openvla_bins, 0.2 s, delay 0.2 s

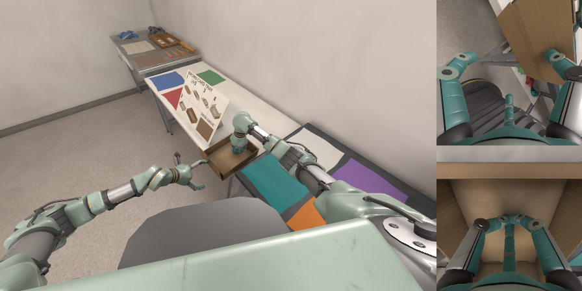R 108 33 842, 0 61 79, 15 78 -60, 0, tips 0 -4 146, 4 4 146, -5 4 146. L -93 134 712, 55 8 83, 55 -78 -28, 120, tips 0 72 145, 58 -34 147, -57 -33 146. Base. Head -10 52. Camera 1501, 0 -61 -79

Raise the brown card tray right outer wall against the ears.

128 128 128 128 128 128 74 128 128 128 128 128 128 128 128 128 130 125 127 128 128 128 84 128 131 127 130 127 126 125 126 126 128 128 128 128 128
